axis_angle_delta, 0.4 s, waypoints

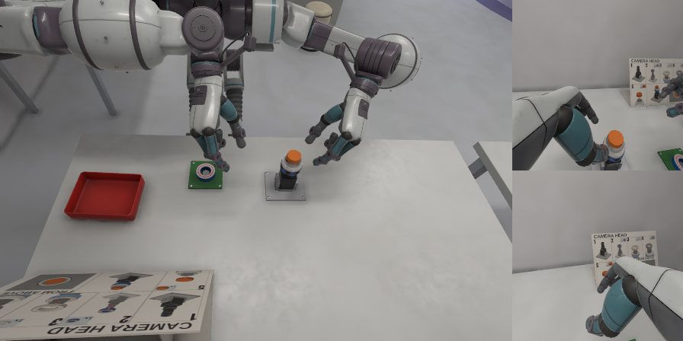R 687 71 223, 25 43 -87, 87 -49 0, 34, tips 22 20 153, 22 96 155, 8 54 93. L 649 282 189, 7 -55 -83, -99 -10 -2, 31, tips 21 -22 153, 22 -93 155, 8 -54 93. Camera 1071 64 720, -56 10 -83, 6 100 8

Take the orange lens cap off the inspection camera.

right position: -0.7 1.3 -3.7; rotation: -0.89 0.34 -0.31 10.1; thumb: 0.0 0.0 0.0; index: 0.0 0.0 0.0; middle: 0.0 0.0 0.0
left position: 0.0 -0.1 0.0; rotation: -0.87 -0.46 0.19 0.1; gripper: 3.0; thumb: 0.0 -0.1 0.1; index: 0.0 0.0 0.0; middle: 0.0 -0.1 0.0
